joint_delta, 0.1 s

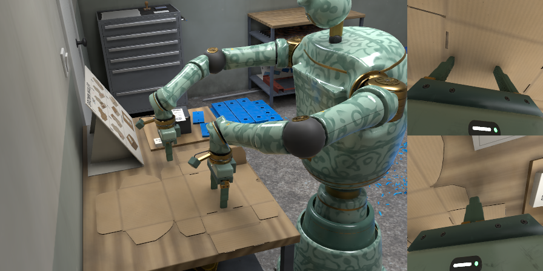R joints 99 18 -103 63 124 -93 71, 606 -133 31, 0 1 -100, 1 -100 -1, 0. L joints 102 28 -108 99 110 -85 96, 501 112 15, 8 0 -100, 0 -100 0, 90. Torso joints 286. Base. Camera 758 1082 736, -20 -87 -46, -97 25 -6

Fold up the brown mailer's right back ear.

R484495500491485514493500 L487500498496488511495499 B500500500
